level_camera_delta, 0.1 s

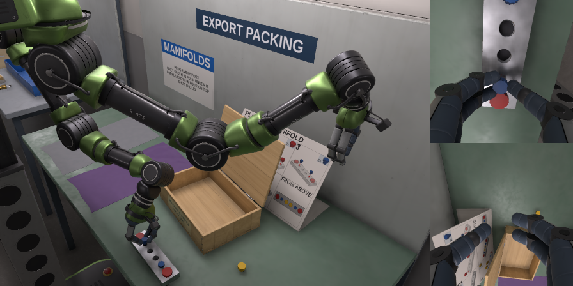R 319 466 683, 0 100 0, -69 0 -72, 26, tips 0 -22 146, 12 21 147, -12 20 146. L -217 824 728, 0 100 0, -78 0 -63, 10, tips 0 15 145, 12 -11 146, -12 -12 146. Base. Camera 871, 0 54 84, 100 -1 0

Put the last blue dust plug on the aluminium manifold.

R500500500500500500499t500501500i500500500m500500500 L501506500500500500490t500489496i500508497m500511496 B500500500
